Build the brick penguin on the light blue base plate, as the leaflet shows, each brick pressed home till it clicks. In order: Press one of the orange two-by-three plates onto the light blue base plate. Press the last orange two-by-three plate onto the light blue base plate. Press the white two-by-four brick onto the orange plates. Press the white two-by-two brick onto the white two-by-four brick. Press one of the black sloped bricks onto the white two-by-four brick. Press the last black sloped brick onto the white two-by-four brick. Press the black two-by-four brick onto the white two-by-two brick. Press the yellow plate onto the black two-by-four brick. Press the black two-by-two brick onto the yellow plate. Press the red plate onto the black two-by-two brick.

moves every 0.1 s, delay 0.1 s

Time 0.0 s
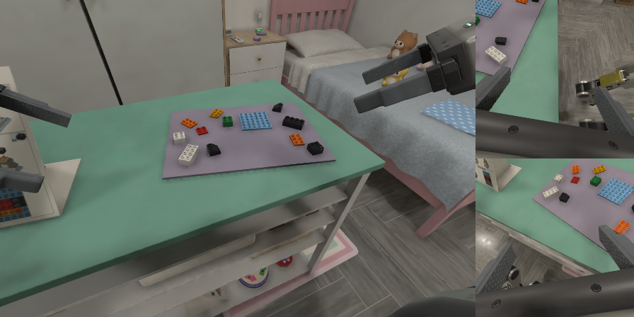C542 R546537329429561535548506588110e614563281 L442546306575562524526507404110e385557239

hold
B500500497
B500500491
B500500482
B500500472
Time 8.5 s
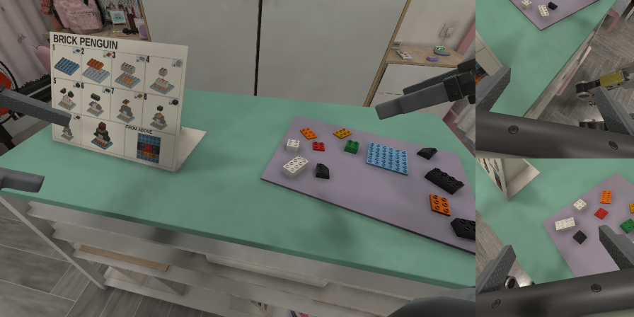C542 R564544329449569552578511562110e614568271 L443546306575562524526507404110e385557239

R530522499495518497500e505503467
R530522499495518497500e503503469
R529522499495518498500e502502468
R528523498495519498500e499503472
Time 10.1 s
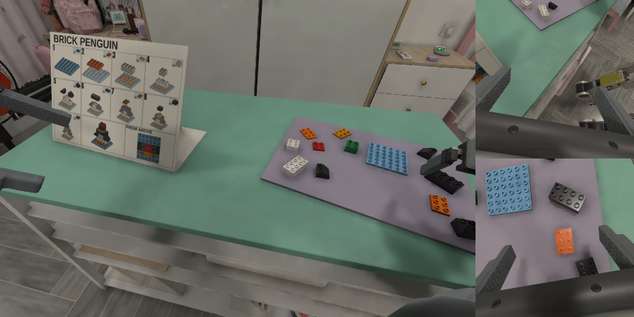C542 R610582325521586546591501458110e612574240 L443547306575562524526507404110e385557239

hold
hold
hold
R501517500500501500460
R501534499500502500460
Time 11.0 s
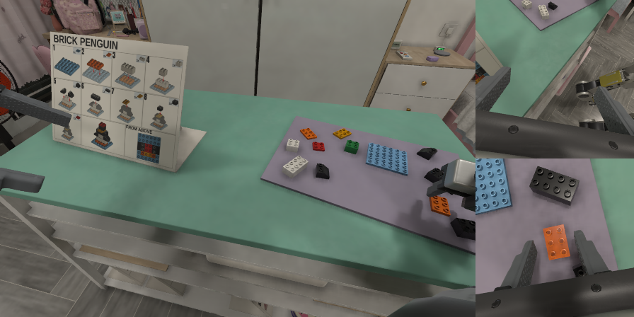C542 R611597325523587544589500454050e608576234 L443547306575562524526507404110e385557239

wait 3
R500500500
hold
hold
R500506500
R499510500500500500486
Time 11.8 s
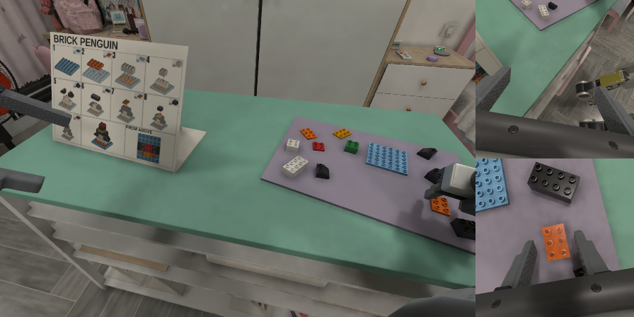C542 R611598325523587544589500454050e608576234 L443547306575562524526507404110e385557239

R499508499
R500503500
hold
hold
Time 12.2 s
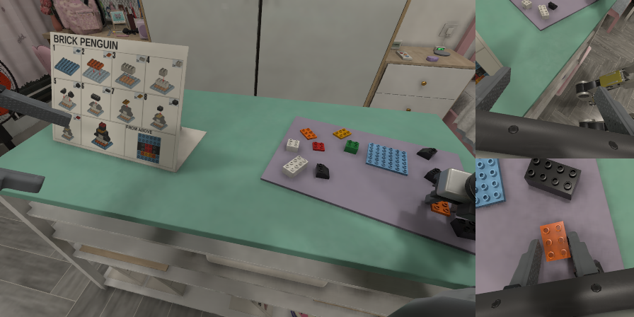C542 R611600325523587544589500454036e607577233 L443547306575562524526507404110e385557239

R500500500500500500464
hold
R500499501
R499492505
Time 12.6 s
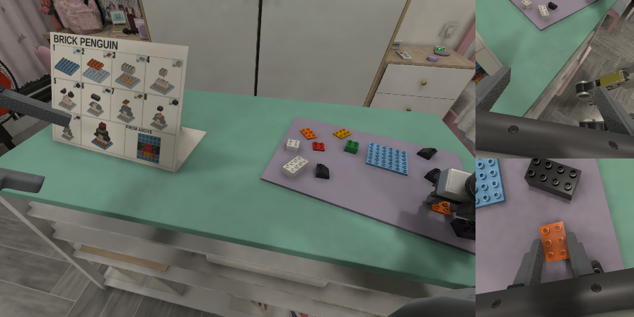C542 R611600325523587544589500454030e607577234 L443547306575562524526507404110e385557239

R498486512
R495485525
R492488537
R491491543
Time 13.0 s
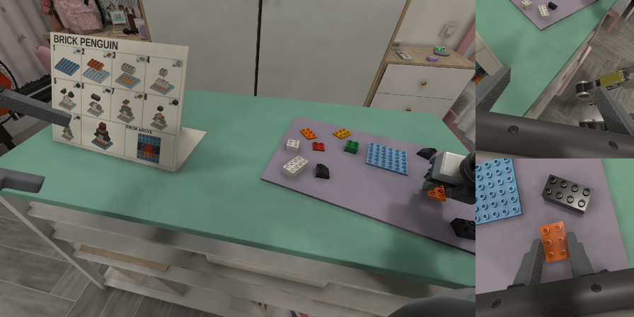C542 R608594335523587544589500454030e612574247 L443547306575562525526507404110e385557239

R491494544
R491497542
R492501539
R494504530
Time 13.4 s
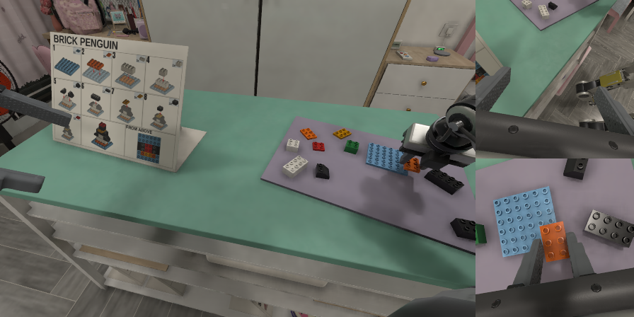C542 R605593351524587544589499454030e615570261 L443547306575562525526507404110e385557239

R496506520
R498505510
hold
hold
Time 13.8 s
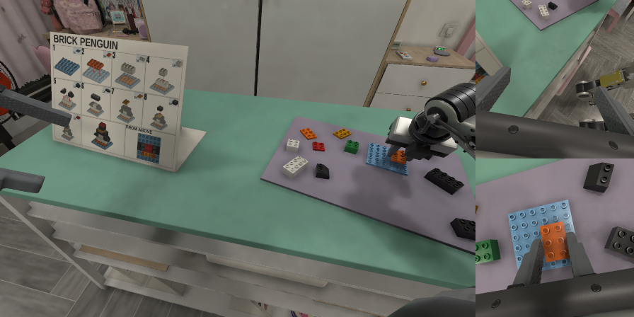C542 R604595359523587544589500454030e616566270 L443547306575562524526507404110e385557239

hold
R499504501
R499508503
R499508503
R500507501
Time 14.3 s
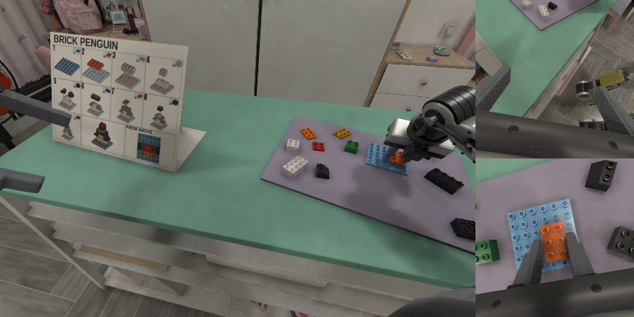C542 R603597360523587544589500454030e616566270 L443547306575562524526507404110e385557239

R500510499e501499498
R500514498498500501500
R500519498
R500523497495500501500
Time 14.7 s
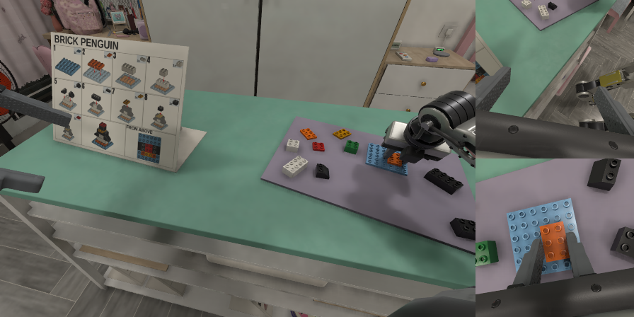C542 R604598360523586545589500454030e617565270 L443547306575561525526507404110e385557239

R500522497
hold
R500516498497500502500
R500512498
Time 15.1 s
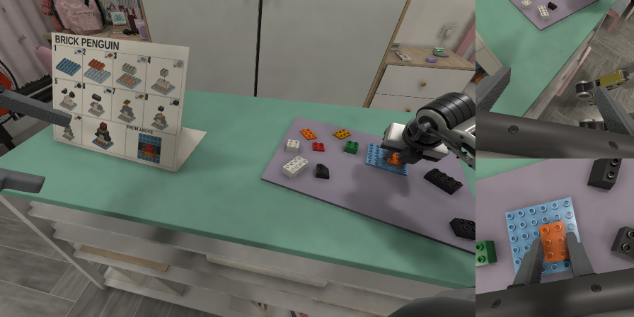C542 R604598361524586545589499454031e617565271 L443547306575561525526507404110e385558239

R500511498498500502500
hold
hold
R500504499499500501500
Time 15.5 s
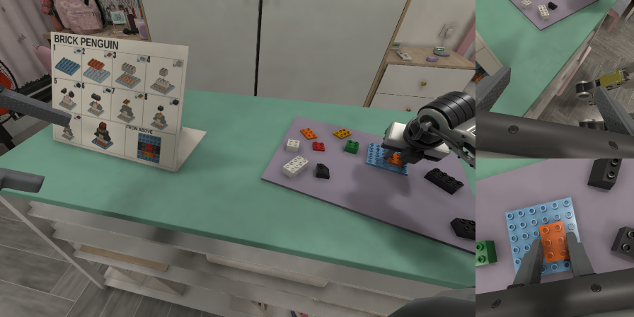C542 R604598360524586545589500454030e616565270 L443546306575561525526507404110e385557239

R500499500
R500498500
hold
R500501499
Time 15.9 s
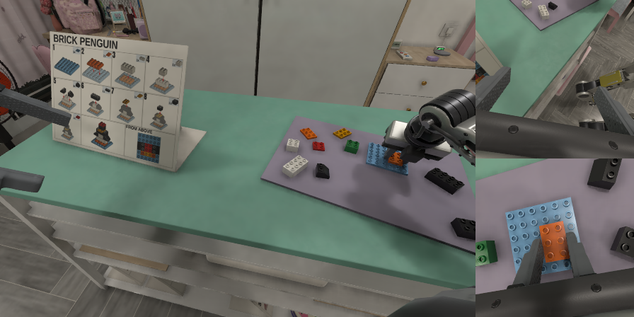C542 R603598360523587544589500454030e616565270 L443546306575562524526507404110e385557239

R500504499
R500509499
R500514499498500501500
R500518498
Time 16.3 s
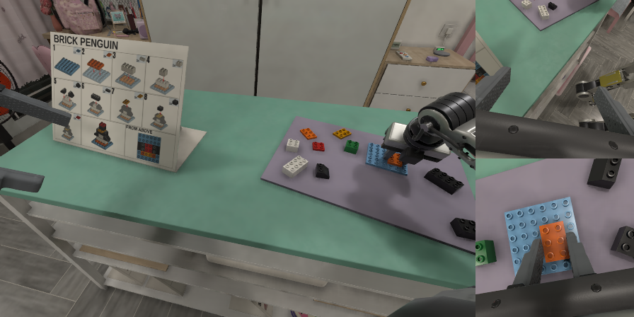C542 R604599360523586545589500454030e616566270 L443546306575561525526507404110e385557239

R500522498496500501500
R500523498
R500522498
R500518498
